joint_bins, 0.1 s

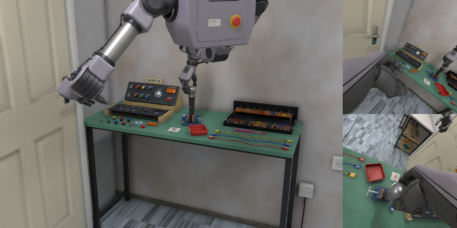R joints 42 2 50 22 -99 -110, 577 -257 203, 11 -24 -96, -33 91 -27, 40, tips 14 16 124, 23 73 125, 5 70 125, -12 43 55, -28 40 51. L joints -15 45 105 95 -42 5, 422 298 260, 0 -82 -57, -100 0 0, 39, tips 15 -20 124, 23 -74 125, 5 -74 125, -11 -40 66, -27 -38 60. Torso joints 651. Base. Camera -1212 778 744, 85 -43 -31, -46 -89 -1

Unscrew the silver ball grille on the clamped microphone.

133 126 118 120 125 102 72 124 110 132 129 138 130 128 137 131 128 128 128 128 128 128 128 128 128 128 128 128 104 128 128 128 128 128 128 128 128 128 128 128 128 128 128 128 128 128 128 128
